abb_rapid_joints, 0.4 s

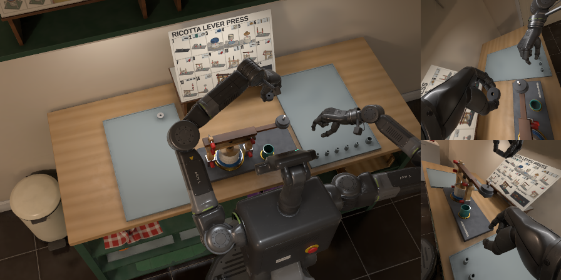R joints 89 103 -85 121 130 -48 -32, 352 -327 153, 1 37 -93, 76 60 25, 15, tips 15 26 124, 15 69 125, 7 43 74, -10 41 66, -22 39 60. L joints 124 5 -90 72 116 -65 6, 468 -142 328, -5 1 -100, -42 91 3, 28, tips 15 -25 124, 24 -67 125, 6 -68 125, -10 -43 56, -22 -42 51. Torso joints 231. Base. Camera -410 425 1708, 48 -19 -86, -35 -94 1
T_ROB_R: MoveAbsJ [89.2,102.8,-85.0,121.2,130.3,-47.8,-32.4], vmax, fine, tool0;
T_ROB_R: g_MoveTo 15.1;
T_ROB_R: Set_thumb [15.4,25.9,123.9];
T_ROB_R: Set_index [15.3,68.8,125.1];
T_ROB_R: Set_middle [6.6,43.3,73.8];
T_ROB_R: Set_ring [-9.9,40.6,66.5];
T_ROB_R: Set_little [-21.5,38.8,59.9];
T_ROB_L: MoveAbsJ [123.9,5.1,-90.1,72.4,115.6,-64.7,5.7], vmax, fine, tool0;
T_ROB_L: g_MoveTo 27.9;
T_ROB_L: Set_thumb [15.2,-24.6,124.0];
T_ROB_L: Set_index [23.8,-67.1,125.4];
T_ROB_L: Set_middle [6.0,-67.8,125.3];
T_ROB_L: Set_ring [-10.0,-43.2,55.6];
T_ROB_L: Set_little [-21.8,-41.6,50.5];
Set_torso [230.7];
Set_base [0.0,0.0,0.0];

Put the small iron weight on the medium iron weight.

T_ROB_R: MoveAbsJ [89.2,102.8,-84.9,121.3,130.2,-47.7,-32.3], vmax, fine, tool0;
T_ROB_R: g_MoveTo 15.2;
T_ROB_R: Set_thumb [15.5,25.9,123.9];
T_ROB_R: Set_index [15.3,68.4,125.1];
T_ROB_R: Set_middle [6.5,43.4,74.0];
T_ROB_R: Set_ring [-10.0,40.7,65.9];
T_ROB_R: Set_little [-21.1,39.3,59.5];
T_ROB_L: MoveAbsJ [119.3,-0.7,-87.4,74.8,114.1,-63.0,-3.7], vmax, fine, tool0;
T_ROB_L: g_MoveTo 12.9;
T_ROB_L: Set_thumb [17.1,-44.3,118.2];
T_ROB_L: Set_index [22.8,-57.5,123.2];
T_ROB_L: Set_middle [5.9,-58.2,122.0];
T_ROB_L: Set_ring [-10.1,-43.5,55.5];
T_ROB_L: Set_little [-21.4,-41.6,50.5];
Set_base [0.1,0.0,0.0];
